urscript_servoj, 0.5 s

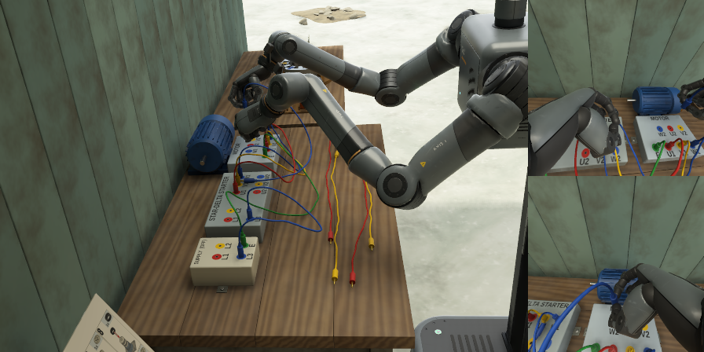R joints 39 28 -3 88 42 -80 43, 710 -231 191, 4 57 -82, 97 -23 -11, 0, tips 17 35 108, 25 58 109, 6 45 63, -14 43 56. L joints 43 13 -29 96 26 -77 76, 658 -48 200, 3 -64 -77, -97 -21 14, 0, tips 16 -43 107, 25 -53 109, 6 -44 69, -13 -41 61. Torso joints 648. Base. Camera 405 1353 814, 15 -87 -47, -99 -12 -10
servoj([0.6724, 0.4842, -0.0442, 1.5274, 0.7332, -1.4018, 0.7480]) # right
rq_move(254) # right
set_thumb([0.017, 0.035, 0.108]) # right
set_index([0.025, 0.058, 0.109]) # right
set_middle([0.006, 0.045, 0.063]) # right
set_ring([-0.014, 0.043, 0.056]) # right
servoj([0.7550, 0.2354, -0.5133, 1.6748, 0.4458, -1.3514, 1.3350]) # left
rq_move(255) # left
set_thumb([0.016, -0.043, 0.107]) # left
set_index([0.025, -0.053, 0.109]) # left
set_middle([0.006, -0.044, 0.069]) # left
set_ring([-0.013, -0.041, 0.061]) # left
set_torso([0.648])
set_base([0.000, 0.000, 0.0000])

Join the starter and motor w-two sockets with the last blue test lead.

servoj([0.6508, 0.4737, -0.0397, 1.5172, 0.7380, -1.3713, 0.7345]) # right
rq_move(255) # right
set_thumb([0.020, 0.047, 0.102]) # right
set_index([0.024, 0.046, 0.100]) # right
rq_move(254) # left
set_thumb([0.017, -0.044, 0.106]) # left
set_index([0.024, -0.052, 0.108]) # left
set_middle([0.006, -0.044, 0.070]) # left
set_ring([-0.013, -0.041, 0.062]) # left
set_base([0.000, 0.000, -0.0003])
